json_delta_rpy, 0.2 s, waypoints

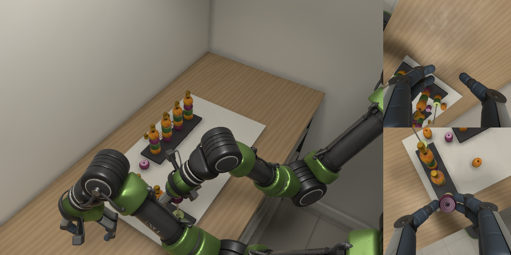R 533 122 181, 30 -17 -94, -50 -86 0, 26, tips 0 -22 145, 12 19 146, -12 22 147. L 660 300 193, 0 0 -100, 88 47 0, 46, tips 0 32 145, 12 -31 147, -12 -31 146. Base. Camera 300 519 900, 30 -63 -71, -90 -43 0

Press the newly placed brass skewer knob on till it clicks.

{"right": {"position": {"x": -0.3, "y": -0.7, "z": -29.8}, "rotation": {"roll": 0.1, "pitch": 0.0, "yaw": 0.0}, "grip": 0.09, "thumb": {"thumb_x": 0.0, "thumb_y": 8.1, "thumb_z": -2.7}, "index": {"index_x": 0.0, "index_y": -4.7, "index_z": -1.6}, "middle": {"middle_x": 0.0, "middle_y": -8.0, "middle_z": -1.8}}, "left": {"position": {"x": 0.0, "y": 0.0, "z": -0.1}, "thumb": {"thumb_x": 0.0, "thumb_y": 0.1, "thumb_z": 0.0}, "index": {"index_x": 0.0, "index_y": 0.0, "index_z": -0.1}, "middle": {"middle_x": 0.0, "middle_y": 0.1, "middle_z": 0.0}}}
